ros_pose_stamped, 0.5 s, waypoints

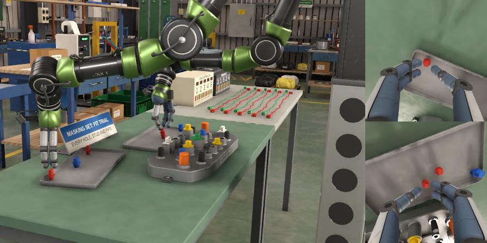R 543 -102 59, -1 -13 -99, -8 -99 13, 19, tips 0 -18 145, 12 18 146, -12 17 147. L 586 434 56, -7 9 -99, 57 -81 -12, 19, tips 0 18 146, 12 -17 147, -12 -17 147. Base. Camera -223 1313 430, 43 -88 -22, -90 -44 3
right_pose: {position: {x: 0.5431, y: -0.1019, z: 0.0590}, orientation: {x: 0.997, y: -0.041, z: -0.002, w: 0.064}}
right_gripper: {position: 0.0187}
right_thumb: {thumb_x: 0.0000, thumb_y: -0.0183, thumb_z: 0.1453}
right_index: {index_x: 0.0115, index_y: 0.0176, index_z: 0.1465}
right_middle: {middle_x: -0.0115, middle_y: 0.0174, middle_z: 0.1469}
left_pose: {position: {x: 0.5864, y: 0.4340, z: 0.0564}, orientation: {x: -0.951, y: -0.303, z: 0.022, w: 0.056}}
left_gripper: {position: 0.0186}
left_thumb: {thumb_x: 0.0000, thumb_y: 0.0184, thumb_z: 0.1457}
left_index: {index_x: 0.0115, index_y: -0.0172, index_z: 0.1466}
left_middle: {middle_x: -0.0115, middle_y: -0.0174, middle_z: 0.1471}
base: {forward: 0.0000, left: 0.0000, turn_left: 0.000}

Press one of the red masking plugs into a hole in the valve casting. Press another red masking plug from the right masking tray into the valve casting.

right_pose: {position: {x: 0.5431, y: -0.1019, z: 0.0390}, orientation: {x: 0.997, y: -0.041, z: -0.002, w: 0.064}}
right_gripper: {position: 0.0186}
right_thumb: {thumb_x: 0.0000, thumb_y: -0.0175, thumb_z: 0.1452}
right_index: {index_x: 0.0115, index_y: 0.0165, index_z: 0.1463}
right_middle: {middle_x: -0.0115, middle_y: 0.0175, middle_z: 0.1468}
left_pose: {position: {x: 0.5873, y: 0.4322, z: 0.0384}, orientation: {x: -0.951, y: -0.303, z: 0.022, w: 0.056}}
left_gripper: {position: 0.0191}
left_thumb: {thumb_x: 0.0000, thumb_y: 0.0188, thumb_z: 0.1457}
left_index: {index_x: 0.0115, index_y: -0.0173, index_z: 0.1465}
left_middle: {middle_x: -0.0115, middle_y: -0.0176, middle_z: 0.1470}
base: {forward: -0.0002, left: 0.0001, turn_left: 0.000}
